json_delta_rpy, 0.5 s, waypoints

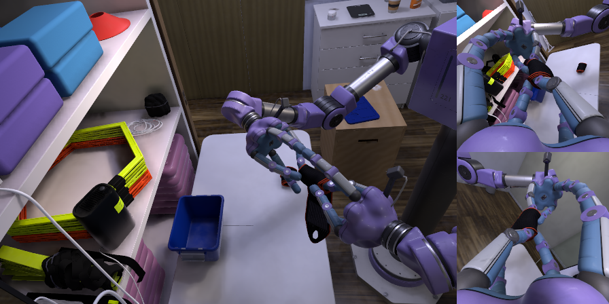R 722 -83 545, 0 98 -22, 99 -4 -16, 1, tips 0 -9 180, 116 0 177, 3 11 183, -121 0 175. L 723 -4 548, 0 -97 -23, -99 -4 16, 1, tips 0 12 182, 117 0 177, 4 -8 183, -124 0 174. Camera 1078 303 1140, -30 -66 -69, -83 54 -15

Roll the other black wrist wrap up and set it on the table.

{"right": {"position": {"x": -10.9, "y": -1.5, "z": -13.6}, "rotation": {"roll": -2.0, "pitch": 57.3, "yaw": -12.4}, "thumb": {"thumb_x": 0.0, "thumb_y": 10.2, "thumb_z": -6.2}, "index": {"index_x": -0.2, "index_y": 0.3, "index_z": 0.1}, "middle": {"middle_x": -3.8, "middle_y": -18.2, "middle_z": -9.6}, "ring": {"ring_x": 0.3, "ring_y": 0.0, "ring_z": 0.2}}, "left": {"position": {"x": -11.9, "y": 1.6, "z": -15.4}, "rotation": {"roll": 1.6, "pitch": 57.0, "yaw": 12.6}, "thumb": {"thumb_x": 0.0, "thumb_y": -14.1, "thumb_z": -7.3}, "index": {"index_x": -0.9, "index_y": 0.3, "index_z": 0.4}, "middle": {"middle_x": -4.0, "middle_y": 17.8, "middle_z": -8.4}, "ring": {"ring_x": -5.4, "ring_y": 0.0, "ring_z": -3.6}}}
